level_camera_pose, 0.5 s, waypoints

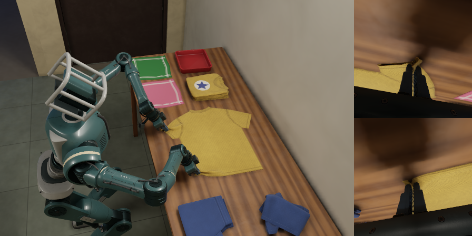R 167 1367 991, 49 86 12, -25 1 97, 4. L 5 1367 1274, 49 86 14, -26 0 96, 5. Base. Camera 1384, 3 71 70, 100 -5 0
R542842498549586512475501597004 L501842568549586514474500596005 B500500500

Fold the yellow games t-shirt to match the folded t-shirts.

R542838498545589511475500597006 L502834569544589513474499596007
